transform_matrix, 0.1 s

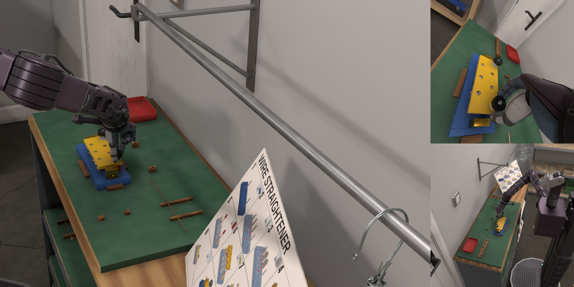R 410 -231 86, 0 -1 -100, 55 83 -1, 32, tips 12 17 105, 20 62 105, 5 61 105, -8 35 53, -18 33 47. Base. Camera -47 -1505 841, 44 76 -47, 87 -48 3
matrix: -0.834 0.552 -0.004 0.410 0.552 0.834 -0.012 -0.231 -0.003 -0.012 -1.000 0.086; gripper: 0.032; thumb: 0.012 0.017 0.105; index: 0.020 0.062 0.105; middle: 0.005 0.061 0.105; ring: -0.008 0.035 0.053; little: -0.018 0.033 0.047
base: 0.000 0.000 0.000

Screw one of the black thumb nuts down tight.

matrix: -0.959 0.284 -0.001 0.409 0.284 0.959 -0.011 -0.231 -0.002 -0.011 -1.000 0.087; ring: -0.008 0.034 0.055; little: -0.018 0.033 0.048
